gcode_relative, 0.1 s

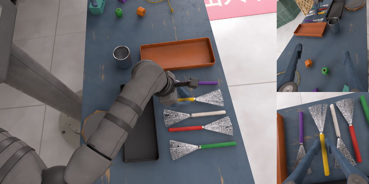R 654 -238 838, 51 -5 -86, -10 -99 0, 13. L 423 228 965, 38 -74 -56, -89 -13 -44, 124. Camera 518 -441 1484, -5 38 -93, 98 -14 -11

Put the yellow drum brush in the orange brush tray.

T1 G91 G1 X0.5 Y14.0 Z13.8 A0.0 B0.0 C0.0 S0.2
